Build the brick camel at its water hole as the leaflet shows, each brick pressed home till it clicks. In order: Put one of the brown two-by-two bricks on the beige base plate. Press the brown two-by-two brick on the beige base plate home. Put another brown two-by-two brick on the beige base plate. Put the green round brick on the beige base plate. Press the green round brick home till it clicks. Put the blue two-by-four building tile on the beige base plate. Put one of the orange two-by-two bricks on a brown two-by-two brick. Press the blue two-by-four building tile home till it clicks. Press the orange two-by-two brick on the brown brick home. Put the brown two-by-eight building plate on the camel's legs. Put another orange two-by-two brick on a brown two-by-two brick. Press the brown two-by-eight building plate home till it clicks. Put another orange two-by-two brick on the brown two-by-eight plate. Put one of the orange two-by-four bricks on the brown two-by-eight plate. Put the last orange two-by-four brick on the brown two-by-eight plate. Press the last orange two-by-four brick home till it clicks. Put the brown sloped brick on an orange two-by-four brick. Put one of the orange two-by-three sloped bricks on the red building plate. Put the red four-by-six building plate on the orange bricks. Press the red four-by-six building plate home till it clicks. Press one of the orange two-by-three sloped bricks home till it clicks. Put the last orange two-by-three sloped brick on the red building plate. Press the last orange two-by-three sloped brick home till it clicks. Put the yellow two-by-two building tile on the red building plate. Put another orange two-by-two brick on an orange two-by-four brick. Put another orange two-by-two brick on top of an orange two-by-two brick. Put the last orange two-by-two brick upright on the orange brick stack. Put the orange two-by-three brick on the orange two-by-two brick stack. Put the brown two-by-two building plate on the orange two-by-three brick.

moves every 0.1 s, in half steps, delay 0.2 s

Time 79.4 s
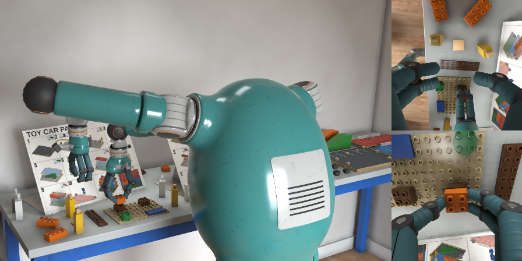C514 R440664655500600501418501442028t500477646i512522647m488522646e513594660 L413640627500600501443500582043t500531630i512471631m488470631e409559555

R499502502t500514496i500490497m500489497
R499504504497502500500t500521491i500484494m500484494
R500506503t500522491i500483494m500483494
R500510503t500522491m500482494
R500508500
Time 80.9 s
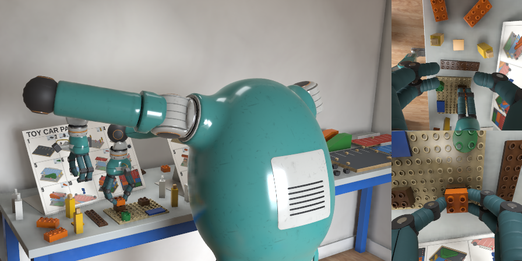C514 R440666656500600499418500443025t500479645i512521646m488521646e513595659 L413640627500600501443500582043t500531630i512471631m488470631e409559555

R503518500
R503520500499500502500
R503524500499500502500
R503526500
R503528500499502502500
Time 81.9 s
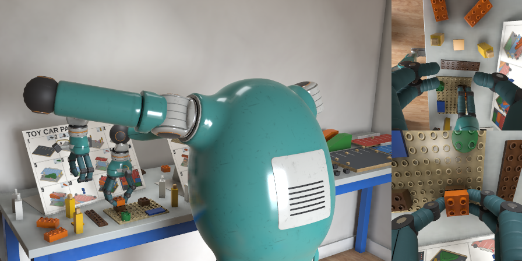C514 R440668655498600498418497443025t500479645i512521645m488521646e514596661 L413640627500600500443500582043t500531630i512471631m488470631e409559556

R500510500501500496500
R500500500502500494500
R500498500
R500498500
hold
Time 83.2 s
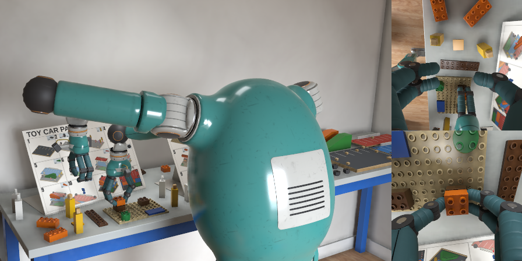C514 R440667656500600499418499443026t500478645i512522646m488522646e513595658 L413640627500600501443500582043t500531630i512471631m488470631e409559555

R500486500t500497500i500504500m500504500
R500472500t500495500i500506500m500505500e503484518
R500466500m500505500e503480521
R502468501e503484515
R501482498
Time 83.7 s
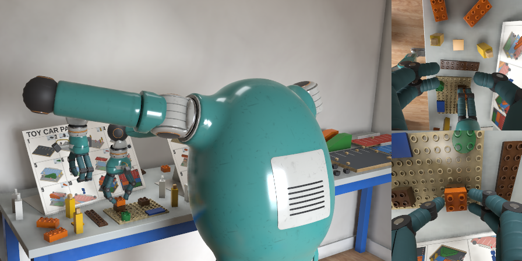C514 R439663655500600499418499443037t500472645i512526646m488526646e513592661 L413640627500600501443500582043t500531630i512471631m488470631e409559555

hold
hold
hold
R502500501t500504500i500496500m500496500
R505500504t500512500i500489500m500488500
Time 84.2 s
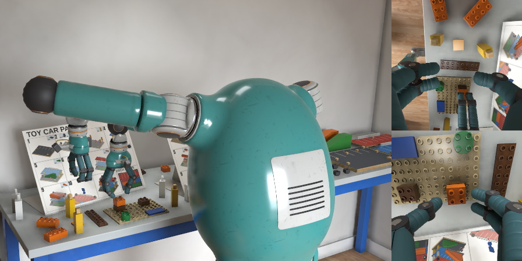C514 R440660655500600499418499443041t500470645i512529646m488529647e514591662 L413640627500600501443500582043t500531630i512471631m488470631e409559556

R508500507t500512500i500489500
R509502505502500501500t500502500i500499500m500499500
R509502505t500506498i500495499m500495499
R510500506501500498500t500503500i500497500m500496500
R509500505501500498500
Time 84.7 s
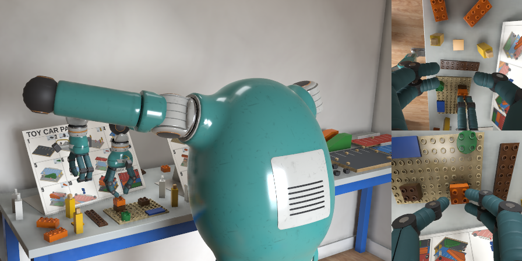C514 R441660656500600499418499443024t500479645i512521646m488520647e516593666 L413640627500600501443500582043t500531630i512471631m488470631e409559555

Rt500499500i500500501m500499500
R502504501t500508497i500493498m500493498
R500506500t500501500i500498500m500499500
R501508498t500505499i500496499m500496499
R501508498t500508498i500494498m500493498
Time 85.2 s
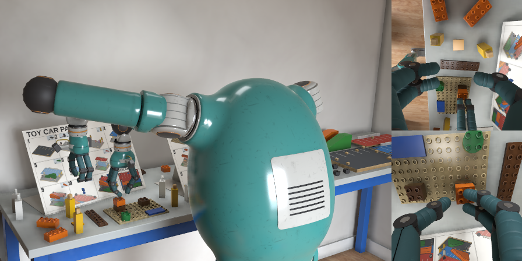C514 R443660658500600500418500443011t500486644i512515646m488514646e516593667 L413640627500600501443500582043t500531630i512471631m488470631e409559555

R500508500t500498502i500501501m500502501
R500508500t500495502
R500508500
R500510500
R500512500i500504501m500505501
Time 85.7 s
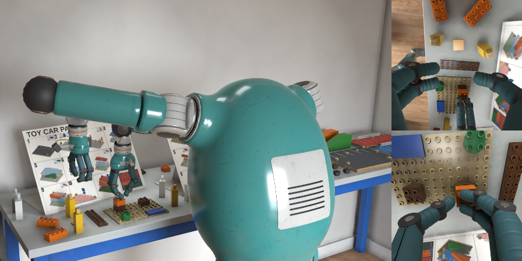C514 R443662657500600500418500443009t500486645i512512646m488511645e516594667 L413640627500600501443500582043t500531630i512471631m488470631e409559555

R500514500m500506502
R500514500i500505502m500507502
R502516501i500506503m500508503
R502518501m500509504
R503520500i500508504m500510504
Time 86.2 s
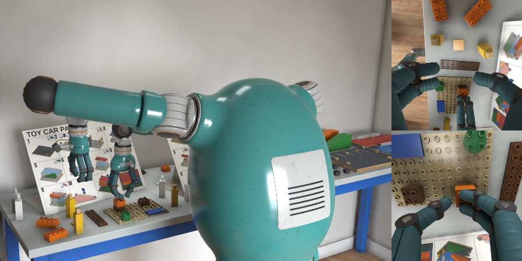C514 R443663657499600500418499443010t500484646i512511644m488511644e517595667 L413640627500600501443500582043t500531630i512471631m488470631e409559556

Ri500509504m500511504
Rm500512505
R502506501i500510505m500513505
R500490500i500511505m500514505
R498484499i500511505m500513505
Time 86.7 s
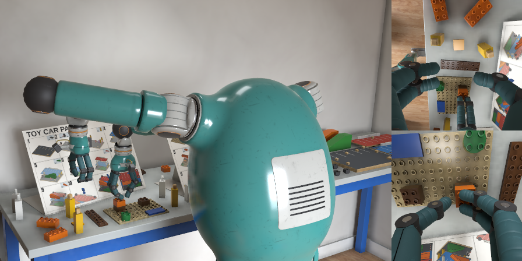C514 R443662658500600500418499443013t500484646i512514647m488514646e517595667 L413640627500600500443500582043t500531630i512471631m488470631e409559556

R498482499i500504502m500505502
R500488500i500496498m500495498
Ri500493497m500492497
Rm500493497
Rm500496499
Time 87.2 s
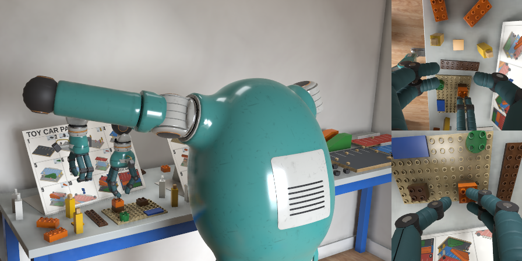C514 R443659657500600500418500443018t500484646i512518648m488519648e516593668 L413640627500600501443499582043t500531630i512471631m488470631e409559555

R500498500t500496500i500503500m500502500 L500502500500502500500
R500484500t500487500i500512500m500512500 L505508504500512500500
R506468502t500480500i500520500m500520500 L509516508500526500500
R528454511500494500500t500482500i500518500m500518500 L512524513498544499500
R551450523500486500500 L516528519499560502500
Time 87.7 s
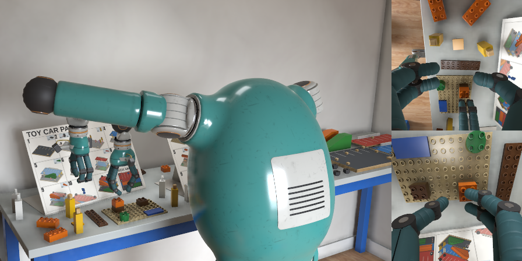C514 R443656657500600500418500443035t500473646i512525647m488525647e517592669 L414642628500600501451499587043t500531630i512471631m488470631e409559557

R575462533500480500500i500505499e561494592 L517528520499570502500
R592476537498476499500e573500592 L517528517500574500500
R598488540498472499500e580506582 L517528517500574500500
R598492540498468499500e583506572 L517526517500574500500
R598498540500466497500e584504565 L517524517499576502500
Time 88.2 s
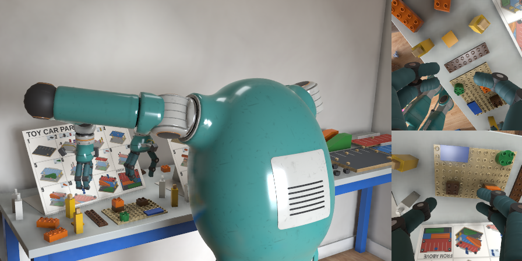C514 R466646667499600500433500426057t500462646i512537646m488537647e534591693 L419650633500600500520500598043t500531630i512471631m488470631e407565563

R596500538500466497500 L518522518499574502500
R598500540498464499500 L518522518500572500500
R597500541500462500500 L515524516500566500500
R596502538500462497500 L509526511500550500500
R596500538500462497500 L503522503500534500500
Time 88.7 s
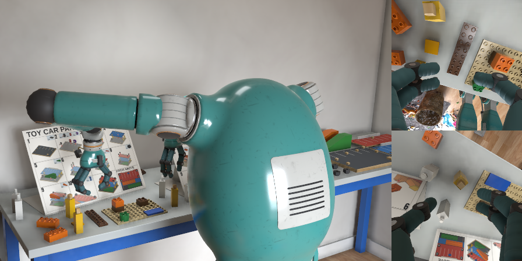C514 R491646677499600500459500409058t500462646i512537646m488537647e559592708 L423656637500600500573500568043t500531630i512471631m488470631e406570570

R595500540498462499500 L500514500500518500500
R595502540498462499500
R598500540500462500500
R596500538500462500500
R596500538501462498500
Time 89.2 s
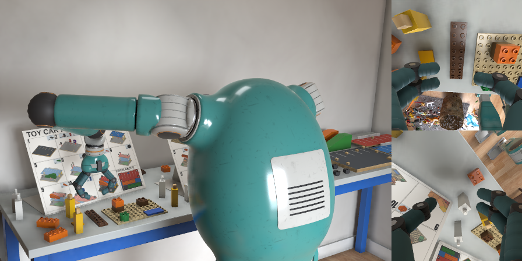C514 R517646688499600500494500400058t500462646i512537646m488537647e588588714 L424659638500600500583500555043t500531630i512471631m488470631e406572571

R595502540500462497500
R595504540498464499500
R595508540500466500500
R596516538500468500500e598458463
R592524537500470500500e585458460
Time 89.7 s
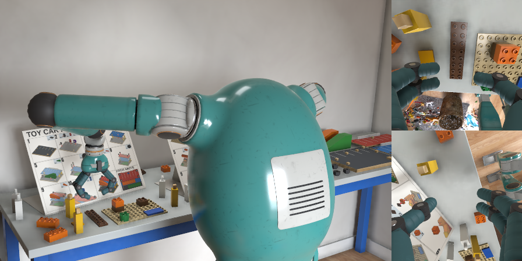C514 R547647700500600500531501405058t500462646i512537646m488537647e618580710 L424659638500600500583500556043t500531630i512471631m488470631e406572571

R580538532500474500500
R566548528500478500500
R542548518500484500500
R518538507500490500500
R505522504
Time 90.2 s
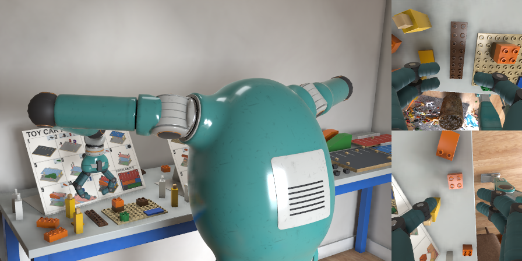C514 R564657707499600500549500413058t500462646i512537646m488537647e634574701 L424659638500600500583500556043t500531630i512471631m488470631e406572571

hold
hold
hold
L500518500
L497540500
L496562502502498501500e500524516
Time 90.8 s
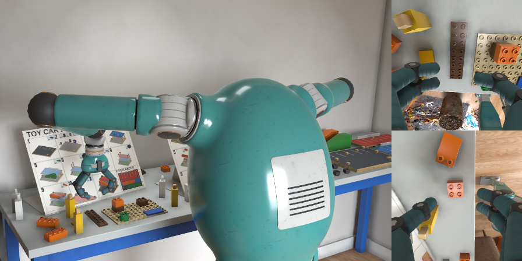C514 R564660708500600500551500414058t500462646i512537646m488537647e634575701 L424659638500600500583500556043t500531630i512471631m488470631e406572572

L497572503
L499564502
L499550502
L500534500
L500522500
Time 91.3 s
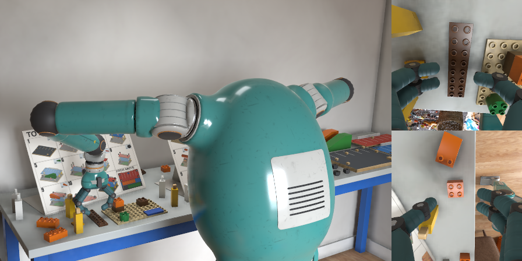C514 R564660708500600500551500414058t500462646i512537646m488537647e634575701 L423675638500600500583500556043t500531630i512471631m488470631e406580576

L500512500
L498510499
hold
Lt500501501
Lt500494501i500504500m500505499
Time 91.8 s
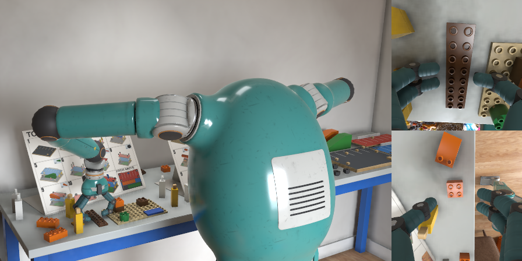C514 R564660708500600500551500414058t500462646i512537646m488537647e634575701 L423679638501600501583499556043t500530629i512471631m488470631e407582576

L498500499i500505500m500506499
L497492497i500505500
L498492499i500505500m500505500
Li500505500m500505500
R501500498 Lt500499500i500505500m500505500
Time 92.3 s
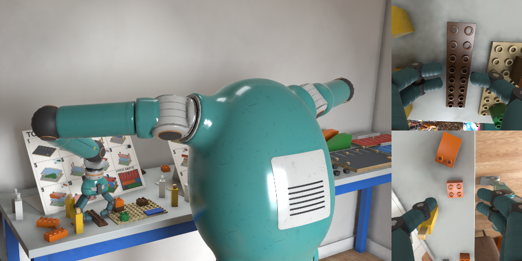C514 R564660708500600500551500414058t500462646i512537646m488537647e634575701 L423678638500600501583500556032t500524630i512476631m488476630e406581576

Lt500498500i500505500m500505500
Lt500497500i500505500m500505500
Lt500496500i500505500m500505500
Lt500496500i500505500m500505500
Lt500496500i500505500m500505500
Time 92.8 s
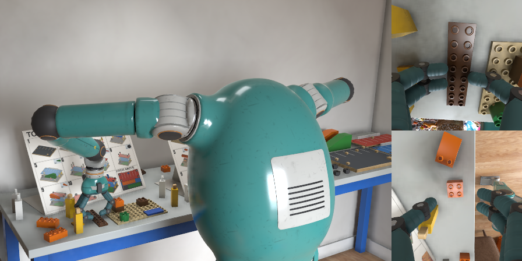C514 R564660708500600500551500414058t500462646i512537646m488537647e634575701 L423678638500600500583500556023t500522630i512482631m488482630e406581576

Lt500501500i500501500m500500501
Lt500499498i500501499m500501499
Lt500497497i500502498m500502498
L496500499t500497498
L493500496t500496499i500503499m500503499
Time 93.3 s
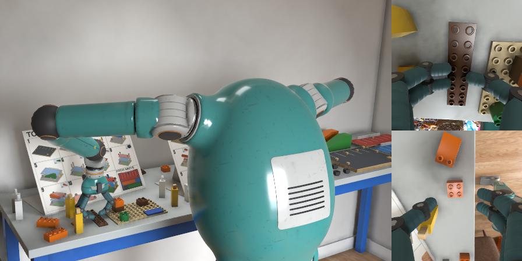C514 R564660708500600500551500414058t500462646i512537646m488537647e634575701 L423678638500600500583500556019t500521629i512485631m488485631e406581576

L492500493
L494500495
hold
L497500500
Lt500496498
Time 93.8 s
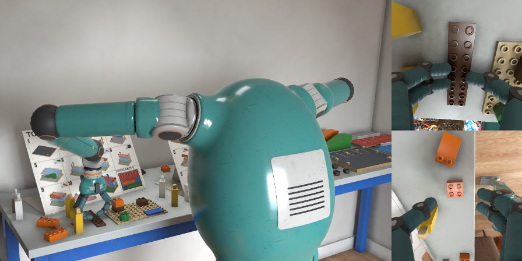C514 R564660708500600500551500414058t500462646i512537646m488537647e634575701 L421677637500600500583500556018t500520630i512485631m488485631e406580575

hold
Lt500497499
Lt500499500i500501500m500501500
L501500498t500501500i500499500m500499500
Lt500502500i500497500m500497500
Lt500504500i500496500m500496500
L500502500t500508500i500490500m500490500
L500504500t500506500
L500506500t500503500
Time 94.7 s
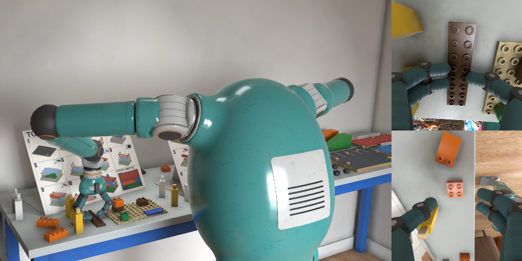C514 R564660708500600500551500414058t500462646i512537646m488537647e634575701 L421678637500600500583500556027t500524630i512481631m488481631e406580574

L500506500
hold
hold
hold
Lt500494500i500505500m500505500
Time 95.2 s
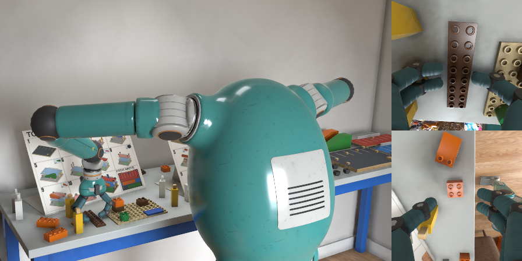C514 R564660708500600500551500414058t500462646i512537646m488537647e634575701 L421679637500600500583500556036t500527630i512474631m488474631e406581575

Lt500493500
Li500505500m500506500
Lt500497499i500505499m500506499
Lt500503499i500505499m500501499
Lt500501498i500501499m500501499
Lt500498498i500501499m500502499
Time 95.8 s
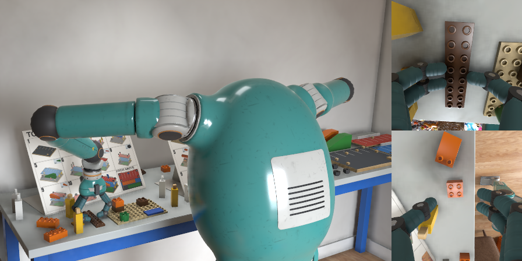C514 R564660708500600500551500414058t500462646i512537646m488537647e634575701 L421679637500600500583500556025t500523630i512480631m488480631e406581575

hold
Lt500496499i500502499m500503499
hold
hold
Lm500504499
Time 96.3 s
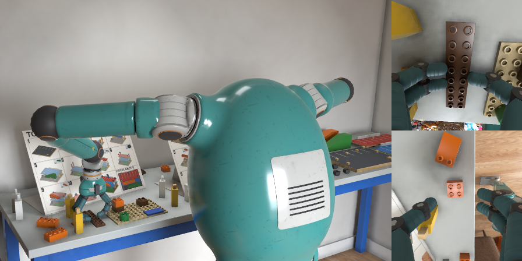C514 R564660708500600500551500414058t500462646i512537646m488537647e634575701 L421679637500600500583500556025t500523629i512480630m488480630e406581575

hold
hold
R497516503t500505500i500495500m500495500
R496532505500498497500
R497544503t500505500i500495500m500495500
R497548503500500500500t500505500i500495500m500494500
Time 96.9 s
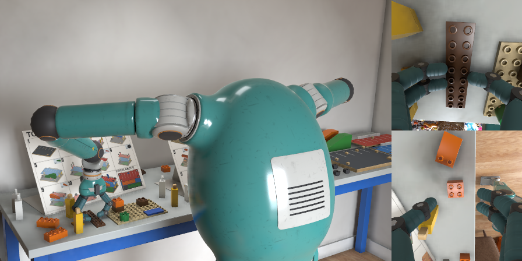C514 R564664708500600500551500414052t500465646i512534646m488534647e633578702 L421679637500600500583500556025t500523629i512480630m488480631e406581575

R499542502t500505500i500495500m500494500
R500530500t500506500i500495500m500494500
R502514501t500506500i500495500m500494500
Rt500506500i500495500m500494500
R500500500t500506500i500495500m500494500
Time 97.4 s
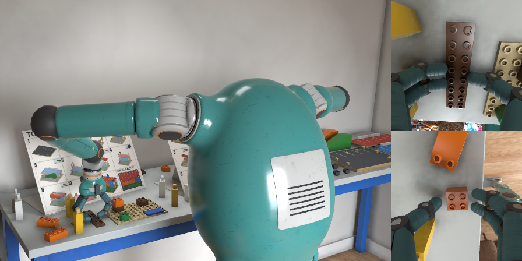C514 R564673709501600500551500414037t500473646i512527646m488526647e631583702 L421679637500600500583500556025t500523629i512480630m488480631e406581575

Rt500506500i500495500m500494500
Rt500501499i500495500m500499499
Rt500502499i500499500m500497499
Rt500506498i500498499m500495498
Rt500508498i500498499
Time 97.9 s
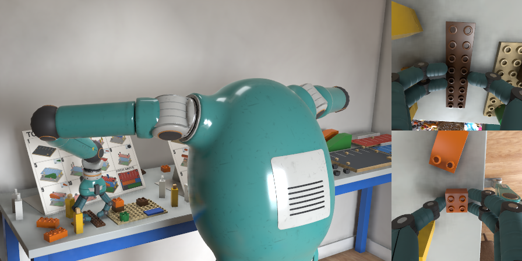C514 R564673709500600500551500414029t500476646i512522647m488522647e631583702 L421679637500600500583500556025t500523629i512480630m488480631e406581575

Ri500497499
Ri500496499m500495499
R500498500
R500482500
R498464499
R490440496
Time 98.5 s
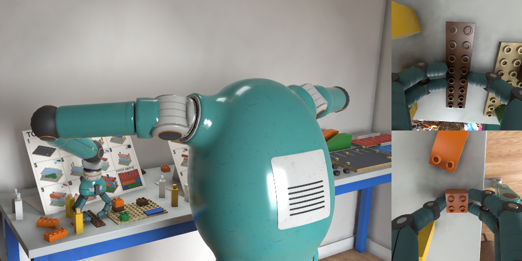C514 R564671709500600500551500414028t500478646i512523647m488522647e632582702 L421679637500600500583500556025t500523629i512480630m488480631e406581575

R478422492
R458420485500498500500 Lt500497500i500502500m500505498
R436430476
R418446469e432508536
R407462467500498500500
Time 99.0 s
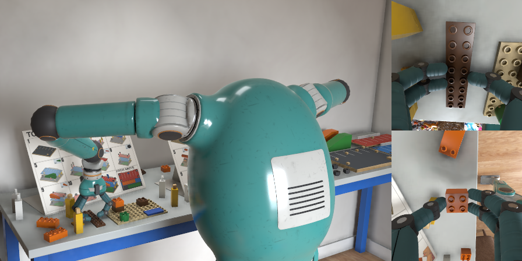C514 R555652705500600500552500415028t500478646i512523647m488522647e627577705 L422679637500600500583500556025t500523630i512481631m488481631e406581575

R402478466
R402488463
R402494463500498500500
R399498463
R399500463500498500500
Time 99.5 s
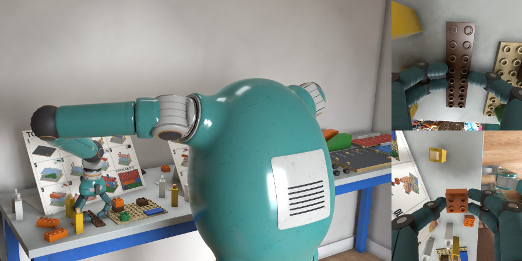C514 R531646696500600500553500415028t500478646i512523647m488522647e600584714 L422678637500600500583500556025t500523630i512481631m488481631e406581575

R401500465
R402500463499498502500
R401500462499496502500
R399502463
R399502463502498501500
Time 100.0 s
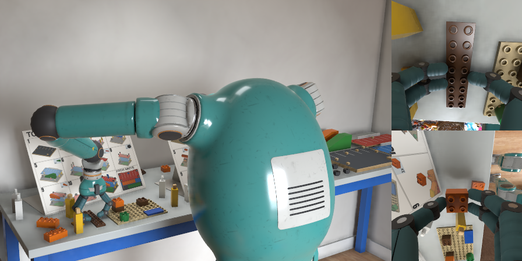C514 R504646686501600499555499416028t500478646i512523647m488522647e570589712 L422678637500600500583500556025t500523630i512481631m488481631e406581575

R402506463
R402512463500498503500e409498456
R404520465
R407530467
R421548472502498501500
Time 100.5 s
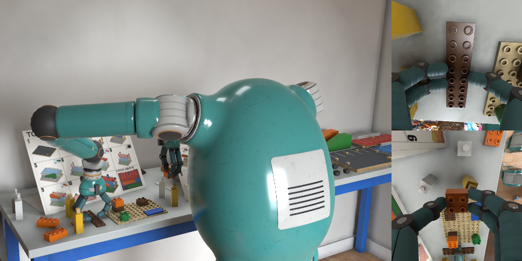C514 R476648676500600500556500417028t500478646i512523647m488522647e544589701 L421678637500600500583500556025t500523631i512481631m488481631e406581575

R439560476
R465556486
R485542495
R496522502
R500508500
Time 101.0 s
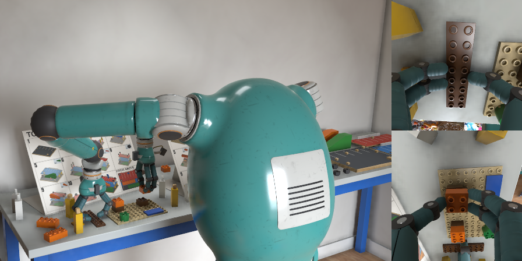C514 R460661669500600500557500418028t500478646i512523647m488522647e531595688 L421678637500600500583500556025t500523630i512481631m488481631e406581575

hold
hold
R497500500498498499500
R496500499498496499500
R494502498498494499500
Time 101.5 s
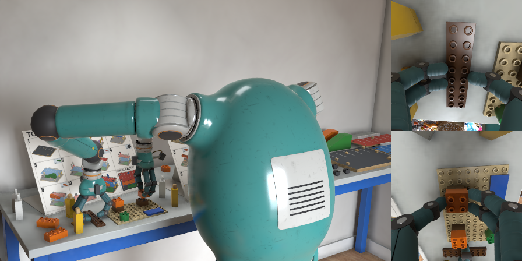C514 R459663669500600500557500418028t500478646i512523647m488522647e531596688 L421678637500600500583500556025t500523631i512481631m488481631e406581575

R494504500500494497500
R494506500
R497506500
R500504500
R500502500
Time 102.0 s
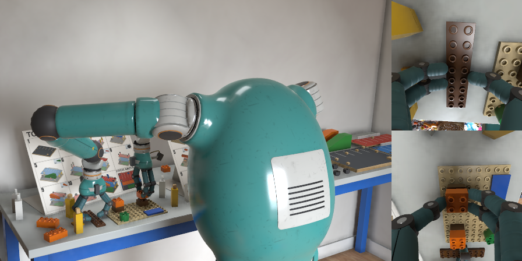C514 R458665669502600500561499420028t500478646i512523647m488522647e529596686 L421678637500600500583500556025t500523631i512481631m488481631e406581575

hold
hold
R500502500t500511496i500491497m500490497
R498504499500498500500t500518493i500485495m500484495
R500504500t500522491i500482494m500481493
R502504501
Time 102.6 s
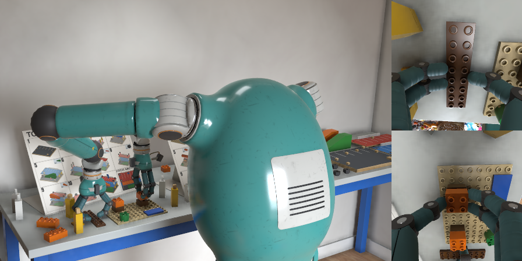C514 R458665669502600500561499421026t500478645i512522646m488521647e529597686 L421678637500600500583500556025t500523631i512481631m488481631e406581575

R500504500
Rt500522491
R498502499
hold
R497502500
R499504502
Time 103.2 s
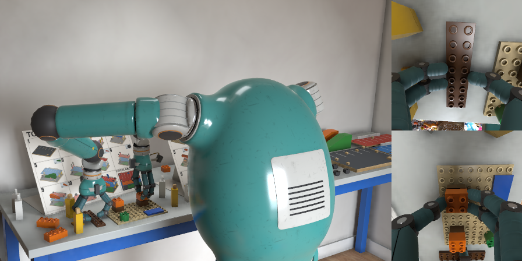C514 R458666669502600500561499421026t500478645i512522646m488521646e529597685 L421678637500600500583500556025t500523631i512481631m488481631e406581575

R500506500
R503510500
R503512500498500499500
R503516500
R503518500497500497500
